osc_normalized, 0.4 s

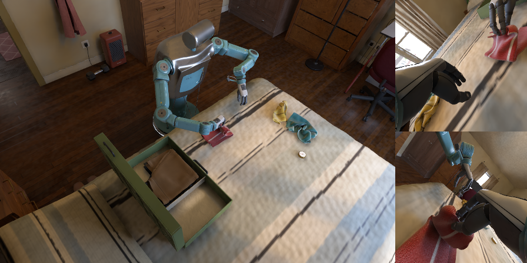R 583 -69 101, -2 51 -86, -3 86 51, 6, tips 16 26 125, 23 47 124, 4 47 126. L 534 162 136, 8 -3 -100, -95 28 -8, 27, tips 15 -26 124, 21 -68 125, 4 -68 125. Base. Camera 1247 -972 1409, -43 44 -79, 64 76 7

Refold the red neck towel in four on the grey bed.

[0.003, -0.147, -0.089, 0.026, 0.001, 0.008, 1.00, 0.000, 0.000, 0.000, 0.000, 0.000, 0.000, 0.000, 0.000, 0.000, 0.000, 0.000, 0.000, 0.000, 0.000, 0.000, 0.44, 0.000, 0.000, 0.000, 0.000, 0.000, 0.000, 0.000, 0.000, 0.000, 0.000, 0.000, 0.000]
